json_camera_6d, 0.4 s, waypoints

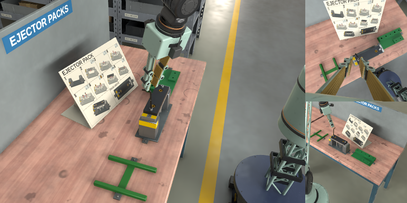R -6 -70 958, -23 61 76, 77 -37 53, 28. Camera 821, 6 -78 -63
{"arm": {"position": [-0.006, -0.070, 0.958], "rotation": [-0.599, -0.705, 0.380, 0.767, -0.367, 0.527], "gripper": 0.028}}

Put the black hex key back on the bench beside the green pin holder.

{"arm": {"position": [-0.008, -0.037, 0.971], "rotation": [-0.218, -0.902, 0.373, 0.960, -0.129, 0.248], "gripper": 0.028}}
